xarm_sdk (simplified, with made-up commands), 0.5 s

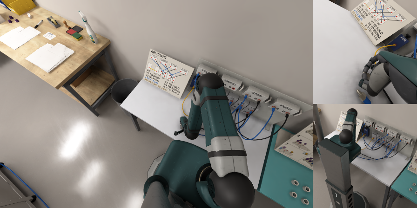R 353 197 864, -2 4 -100, 89 46 0, 0, tips 17 38 105, 20 55 107, 7 44 63. Base. Camera -6 205 1846, 38 22 -90, 50 -86 0
arm.set_servo_cartesian([353.3, 196.9, 864.3, 180.0, -2.7, 117.4])
arm.set_gripper_position(0)
arm.move_thumb(17.1, 38.1, 105.0)
arm.move_index(20.2, 54.5, 106.7)
arm.move_middle(6.6, 44.4, 63.1)
base.move(0.0, 0.0, 0.0)

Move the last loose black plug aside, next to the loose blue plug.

arm.set_servo_cartesian([366.2, 202.9, 848.5, 180.1, -3.5, 116.3])
arm.move_thumb(19.2, 49.3, 98.4)
arm.move_index(21.1, 42.9, 99.6)
arm.move_middle(6.6, 44.5, 63.1)
